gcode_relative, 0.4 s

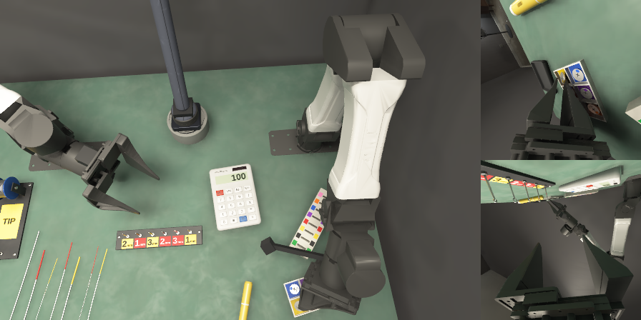R 206 -72 112, 45 88 -18, -89 44 -6, 75. L 427 230 21, 68 -15 -71, -57 50 -65, 13. Camera 393 120 701, -38 1 -92, 6 100 -2

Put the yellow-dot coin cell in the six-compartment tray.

T2 G91 G1 X-6.4 Y6.1 Z9.1 A0.0 B0.2 C0.0 S12.9
